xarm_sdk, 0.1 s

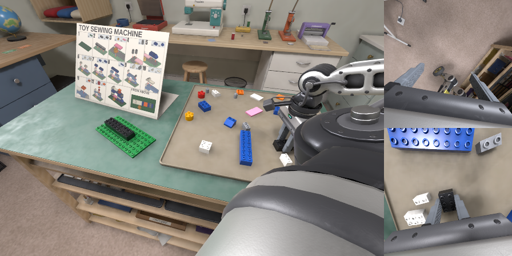R 131 -513 24, 0 0 -100, 72 -69 0, 30. L 300 471 123, 0 0 -100, 72 -69 0, 110. Base. Head -47 42. Camera 97 -61 406, 51 -54 -67, -73 -68 0
right.set_servo_cartesian([131.4, -512.7, 23.6, -179.9, 0.0, 46.4])
right.set_gripper_position(235)
left.set_servo_cartesian([300.2, 470.9, 123.0, 179.9, -0.1, 46.2])
left.set_gripper_position(850)
base.move(0.0, 0.0, 0.0)
head.move(-47.0, 42.0)

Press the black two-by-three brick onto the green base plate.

right.set_servo_cartesian([132.8, -511.3, 36.6, -179.9, -0.1, 46.5])
right.set_gripper_position(158)
